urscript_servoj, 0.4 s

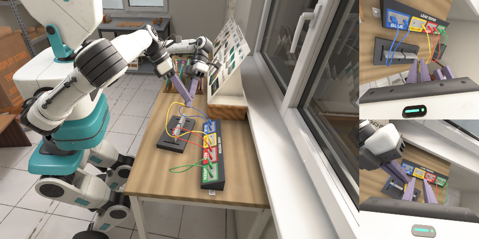R joints 130 19 -104 105 -86 86 79, 492 -72 235, 53 -15 -84, 0 -98 18, 25. L joints 91 16 -74 61 -59 90 55, 501 -30 172, -30 -58 -76, 20 -81 55, 8. Torso joints 225. Base. Camera 417 -762 657, 5 79 -61, 100 -7 0
servoj([2.2747, 0.3312, -1.8098, 1.8309, -1.5037, 1.5017, 1.3848]) # right
rq_move(204) # right
servoj([1.5800, 0.2796, -1.2972, 1.0589, -1.0250, 1.5706, 0.9635]) # left
rq_move(240) # left
set_torso([0.225])
set_base([0.000, 0.000, 0.0000])

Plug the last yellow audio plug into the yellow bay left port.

servoj([2.3166, 0.2988, -1.8331, 2.0648, -1.6332, 1.5056, 1.5633]) # right
servoj([1.5132, 0.2443, -1.2667, 1.0849, -0.9686, 1.4761, 1.0431]) # left
rq_move(254) # left
set_base([0.000, 0.000, 0.0002])
